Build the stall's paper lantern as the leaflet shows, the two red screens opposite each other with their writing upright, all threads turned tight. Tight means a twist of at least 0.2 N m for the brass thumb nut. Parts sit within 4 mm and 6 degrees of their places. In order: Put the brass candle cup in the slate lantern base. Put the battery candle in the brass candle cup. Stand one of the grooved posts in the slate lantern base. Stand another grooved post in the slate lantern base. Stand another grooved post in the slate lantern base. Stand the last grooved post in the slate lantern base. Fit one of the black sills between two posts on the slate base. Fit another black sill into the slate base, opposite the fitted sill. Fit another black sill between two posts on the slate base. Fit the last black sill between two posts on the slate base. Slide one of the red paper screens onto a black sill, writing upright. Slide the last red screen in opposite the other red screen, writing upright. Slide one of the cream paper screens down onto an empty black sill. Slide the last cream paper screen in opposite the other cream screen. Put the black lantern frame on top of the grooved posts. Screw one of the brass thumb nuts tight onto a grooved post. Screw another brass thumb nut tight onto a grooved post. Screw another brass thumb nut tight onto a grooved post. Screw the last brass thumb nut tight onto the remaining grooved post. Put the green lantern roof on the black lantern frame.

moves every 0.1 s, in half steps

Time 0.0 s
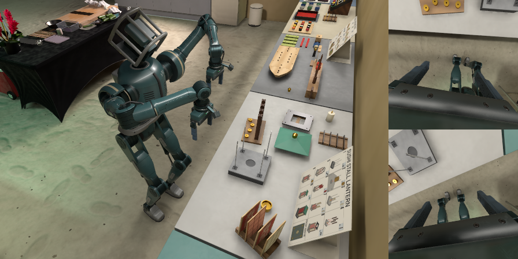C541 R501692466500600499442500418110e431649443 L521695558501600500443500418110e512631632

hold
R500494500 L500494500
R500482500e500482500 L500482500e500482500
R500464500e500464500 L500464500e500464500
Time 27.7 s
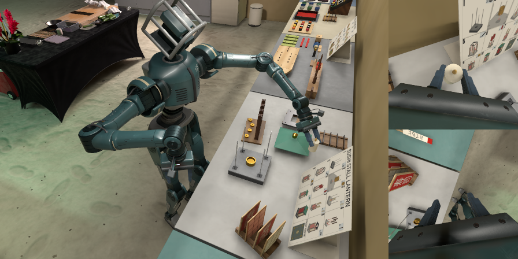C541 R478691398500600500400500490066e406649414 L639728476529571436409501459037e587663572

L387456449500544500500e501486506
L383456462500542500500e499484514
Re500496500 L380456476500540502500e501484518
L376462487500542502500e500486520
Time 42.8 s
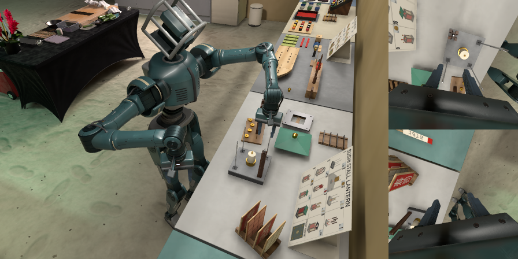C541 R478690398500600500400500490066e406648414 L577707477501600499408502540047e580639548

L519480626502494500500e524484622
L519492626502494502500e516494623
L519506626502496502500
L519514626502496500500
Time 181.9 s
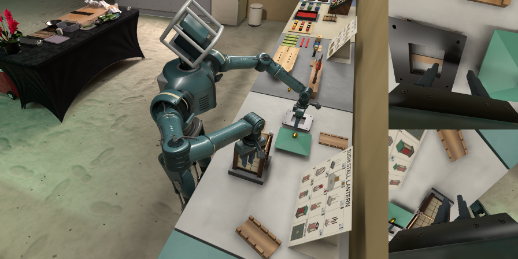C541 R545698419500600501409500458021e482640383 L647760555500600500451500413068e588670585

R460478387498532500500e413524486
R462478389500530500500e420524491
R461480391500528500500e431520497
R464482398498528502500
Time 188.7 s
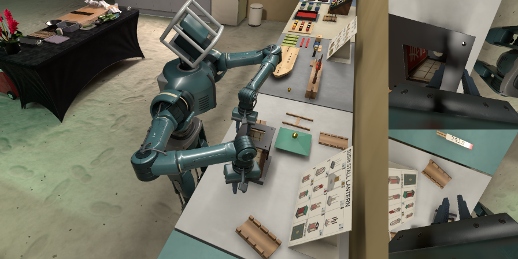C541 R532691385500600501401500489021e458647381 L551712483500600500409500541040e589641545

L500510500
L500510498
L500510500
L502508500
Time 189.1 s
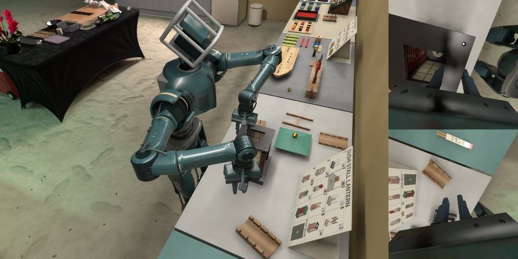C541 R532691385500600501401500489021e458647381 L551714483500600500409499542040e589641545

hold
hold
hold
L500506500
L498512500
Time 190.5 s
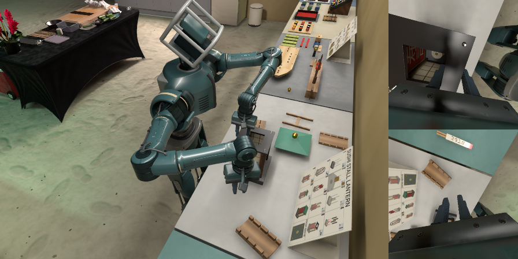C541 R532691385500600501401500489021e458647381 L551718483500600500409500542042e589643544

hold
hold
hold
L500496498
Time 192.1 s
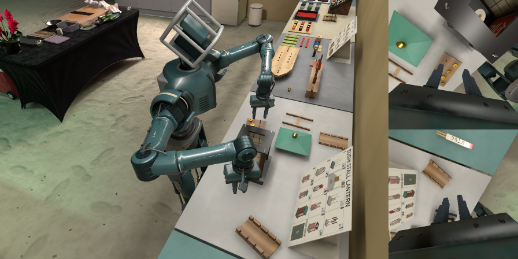C541 R532691385500600501401500489021e458647381 L576715515500600500400500495046e587643585

L477586583500478500500
L474590576500482500500
L476600563500486500500
L479608545500488500500e491546525
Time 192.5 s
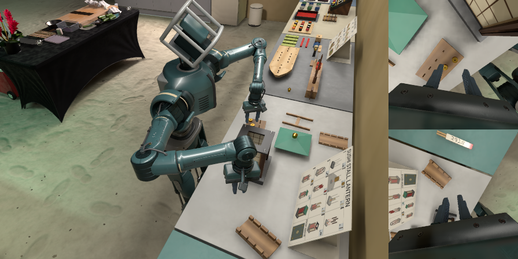C541 R532691385500600501401500489021e458647381 L571735530500600500402500483046e583654599

L487612528500492500500
L495606515500496500500
L499586508
L500558502
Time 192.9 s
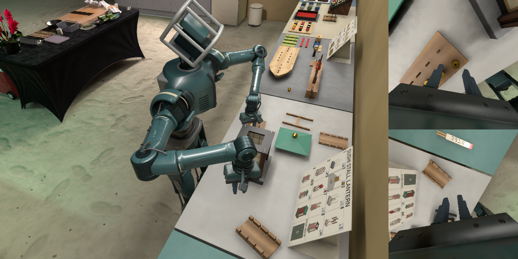C541 R532692385500600501401500489021e458647381 L569754533500600500402500480046e583664598

L500530500
hold
hold
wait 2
L494512497
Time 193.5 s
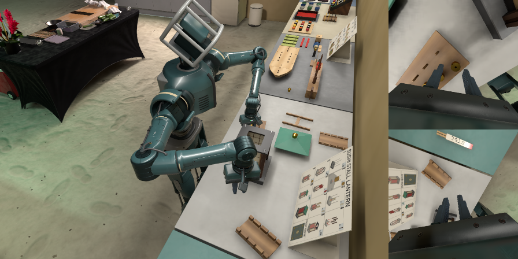C541 R532691385500600501401500489021e458647381 L569758533500600500402500480046e584666597

L489526494500502498500
L491538496
L498538498e507516485
L500524500
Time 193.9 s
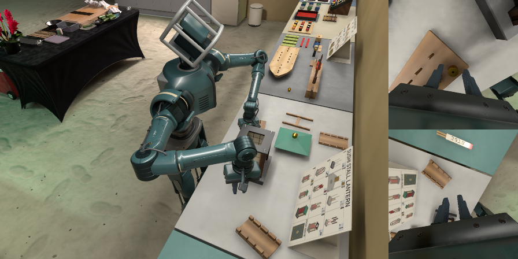C541 R532691385500600501401500489021e458647381 L568765533501600500402501481046e585670594

hold
hold
L500500500500500500460
L500500500500500500460
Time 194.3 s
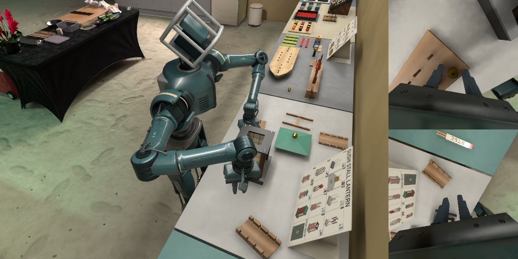C541 R532691385500600501401500489021e458647381 L568766533501600500402501481046e585670593

L500500500500500500460
L500500500500500500463
hold
hold
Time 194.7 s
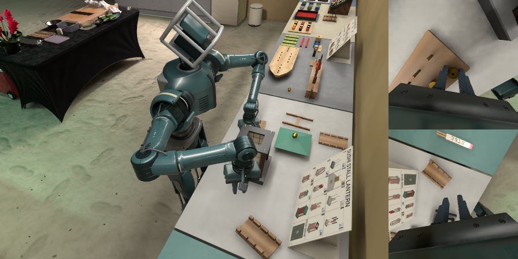C541 R532691385500600501401500489021e458647381 L568766532501600500402501481024e585670593

hold
hold
L500474500
L500442500
L500410500
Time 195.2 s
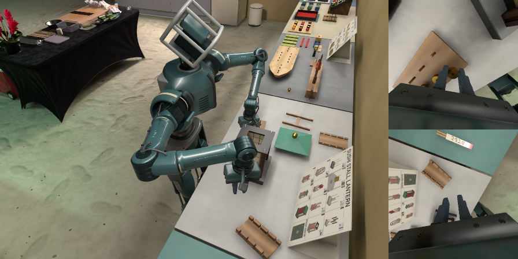C541 R532691385500600501401500489021e458647381 L568758532501600500402501481024e584668595

L498388502e488444532
Re502498500 L498376502e486436530
L498372500e483440525
L498370500e481440525
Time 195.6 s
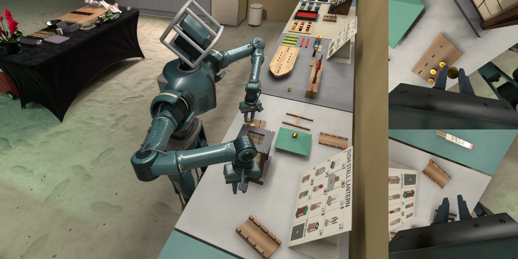C541 R532692385500600501401500489021e458647381 L568732532501600499402501481024e581655602

L498370502
L500368502
L498372498
L500372490502494500500
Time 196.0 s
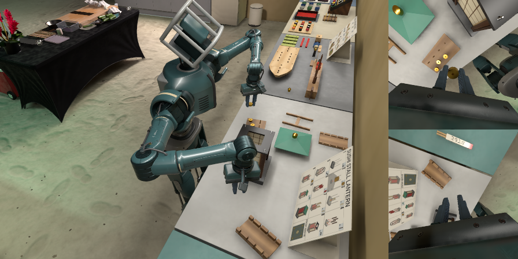C541 R532691385500600501401500489021e458647381 L567704532501600499402501480024e577644607

L500378476502482500500e500440478
L502408447500462500500e514434446
L505446420500442500500e525434417
L507486406500432502500
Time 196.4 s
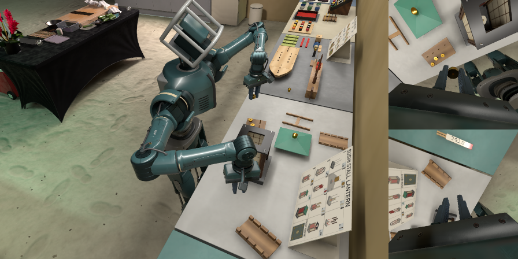C541 R532691385500600500401500489021e458647381 L568687520501600500413501450024e579631596

L508510402498430500500
L508522404498430500500
L505524405498430500500
L506524403498428500500
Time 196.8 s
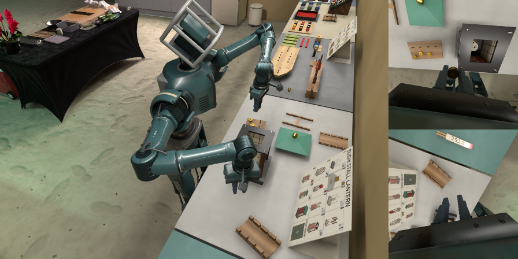C541 R532691385500600500401500489021e458647381 L569692500500600501449501414024e584626575

L508524402498428498500e502484399
L508524404498430498500e496488402
L506524403498430500500e492496403
L506526403498430500500
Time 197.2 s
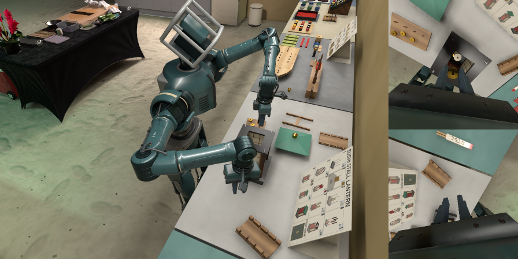C541 R532691385500600500401500489021e458647381 L571697479500600501498501400024e584624553

L508526404498430498500
L507524406498430498500
L507522410498434500500
L506520424498446500500
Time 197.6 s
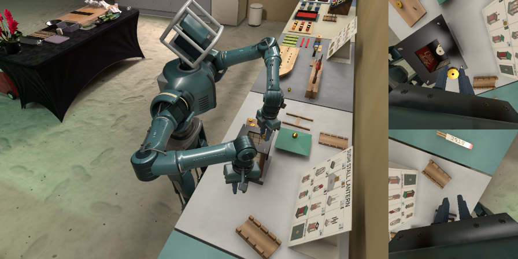C541 R532691385500600500401500489021e458647381 L572702460500600501545501411024e580627534

L504516444498458500500
L503508470498476500500e487502473
L502502490e494496491
hold
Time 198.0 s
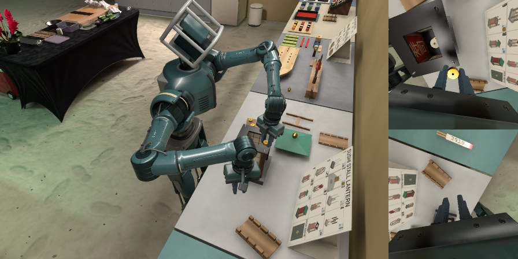C541 R532691385500600501401500489021e458647381 L572703455500600501558501418024e577628527

hold
L504518503498500500500
L506532503496500499500
L503536505
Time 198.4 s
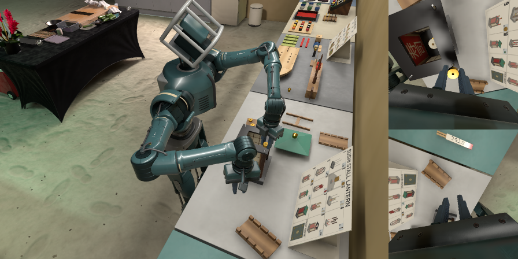C541 R532691385500600501401500489021e458647381 L573708455500600499558499418024e578629527

L504530503
L502522500
L500516500
L500514500
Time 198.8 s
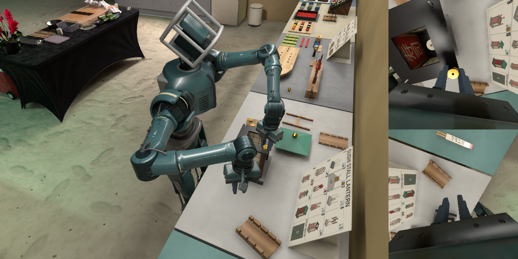C541 R532691385500600501401500489021e458647381 L573711455500600498558499418024e579632527

L500518500
L500520500
hold
hold
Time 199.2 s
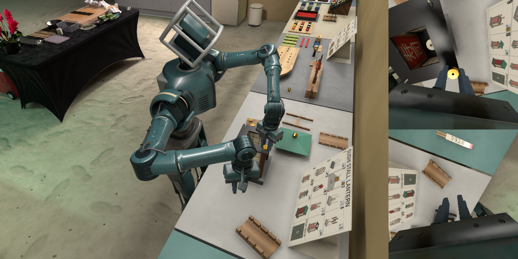C541 R532691385500600500401500489021e458647381 L573711455500600498558498419024e579632527

L500506500
L500492502
L500478502
L500468502
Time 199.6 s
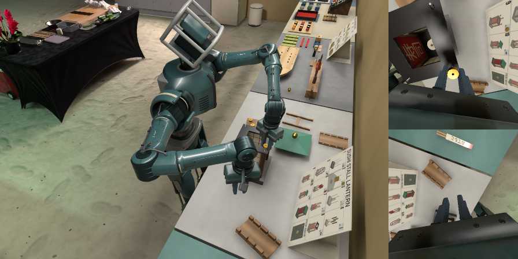C541 R532692385500600501401500489021e458647381 L573710455500600499558499418024e579631527

L498466502
L500470500e491478502
L500480498e494484501
hold
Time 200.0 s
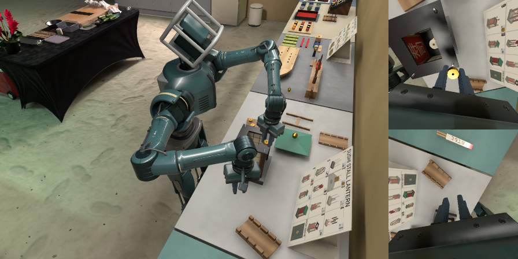C541 R532691385500600501401500489021e458647381 L573704455500600499558499418024e578628528

hold
hold
L500516500
L500532502
L500536502
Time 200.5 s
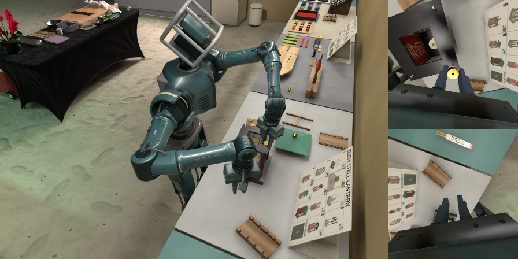C541 R532691385500600501401500489021e458647381 L573706455500600499558499418024e579629528

L500530500
L500522500
L500516500
L500514500
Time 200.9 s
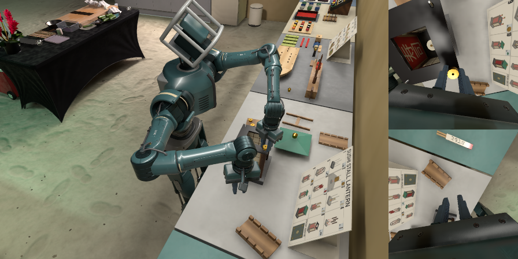C541 R532691385500600501401500489021e458647381 L573712456500600499558499418024e579632527

L500512500
L500508500
hold
hold
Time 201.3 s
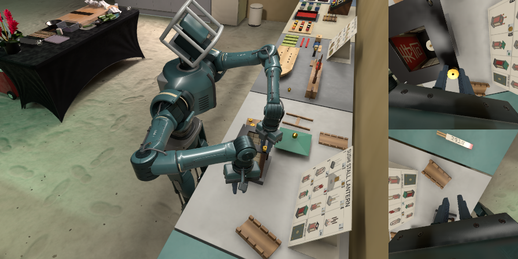C541 R532691385500600501401500489021e458647381 L573713456500600499558499418024e580633527

L502502500500548498500e502506500
L502502500500596498500
L500502500500618498500e509520504
L500502500500620500500
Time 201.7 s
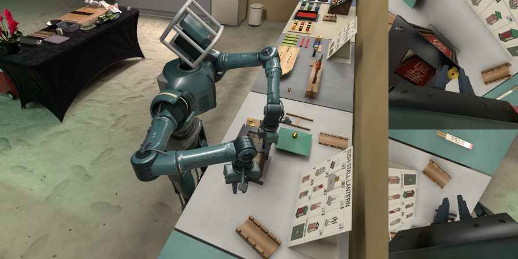C541 R532691385500600501401500489021e458647381 L573713455501600498496498400024e581635527

L500502500500620500500e509522504
L500502502500618500500
L500502502502620498500e506516503
L500502502502620498500
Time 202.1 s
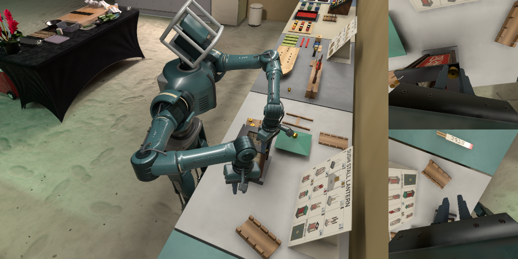C541 R532692385500600501401500489021e458647381 L573713455501600498420499439024e582640528

L500502502502620498500e505514505
L501502504500618498500
L501502504500618498500e505512505
L501502504502618498500
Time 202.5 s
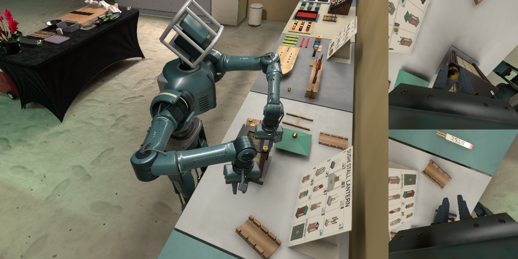C541 R532692385500600501401500489021e458647381 L573714455500600498402500521024e584643529

L501502504502618498500e502512498
L503502505500618498500
L503502505500620498500e504510503
L503502505501618496500
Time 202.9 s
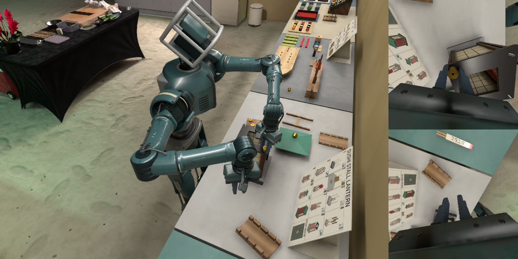C541 R532691385500600501401500489021e458647381 L572714455500600498453501588024e584646529

L505502505501618496500
L506502503500618498500e502508500
L506502503500618498500
L506502503500618498500
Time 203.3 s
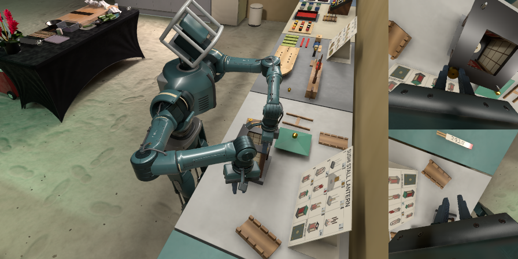C541 R532691385500600501401500489021e458647381 L572714455500600498537501593024e585648529

L506502503500618498500e502508500
L506502501500618498500
L506502501500618498500e502506502
L506502501500610498500
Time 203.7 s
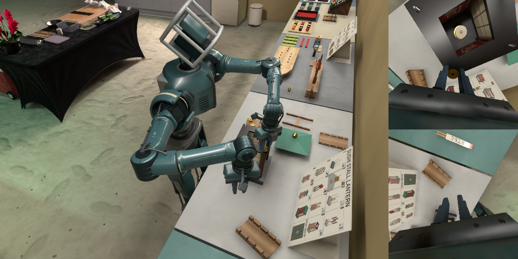C541 R532691385500600501401500489021e458647381 L572714456500600498595500532024e585650530

L504502501500572498500
hold
hold
hold
L504502501500500498511
